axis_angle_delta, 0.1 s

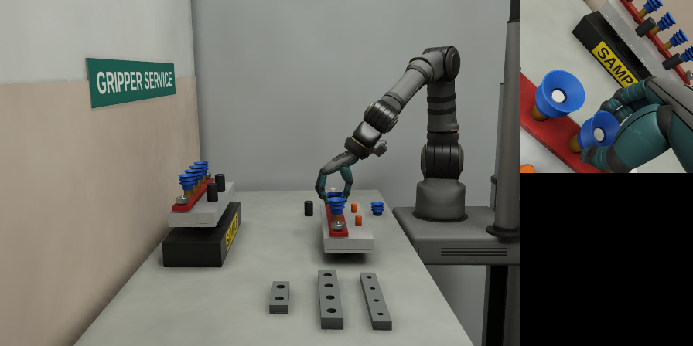R 369 251 118, 0 0 -100, 100 0 0, 27, tips 12 18 104, 20 58 105, 4 57 105. Base. Camera 437 1407 413, 9 -98 -20, -100 -9 -3

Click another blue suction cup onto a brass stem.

position: 0.0 0.0 0.1; rotation: 0.74 0.66 0.13 0.1; gripper: 1.5; thumb: 0.0 -0.1 0.0; index: 0.0 0.1 0.0; middle: 0.0 0.1 0.0
base: 0.0 0.0 0.0
